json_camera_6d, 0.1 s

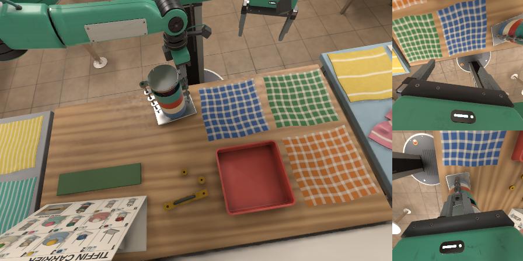R -50 -217 644, 7 36 93, 32 88 -36, 23. L 197 -296 543, 6 35 93, -97 -18 13, 110. Base. Camera 763, -6 -36 -93
{"right": {"position": [-0.050, -0.217, 0.644], "rotation": [0.946, -0.318, 0.055, 0.317, 0.878, -0.358], "gripper": 0.023}, "left": {"position": [0.197, -0.296, 0.543], "rotation": [-0.218, 0.917, -0.336, -0.974, -0.184, 0.129], "gripper": 0.110}, "base": [0.000, 0.000, 0.000]}

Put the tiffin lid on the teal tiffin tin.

{"right": {"position": [-0.050, -0.216, 0.648], "rotation": [0.947, -0.317, 0.058, 0.316, 0.879, -0.357], "gripper": 0.000}, "left": {"position": [0.197, -0.296, 0.543], "rotation": [-0.218, 0.916, -0.336, -0.974, -0.184, 0.129], "gripper": 0.110}, "base": [0.000, 0.000, 0.000]}
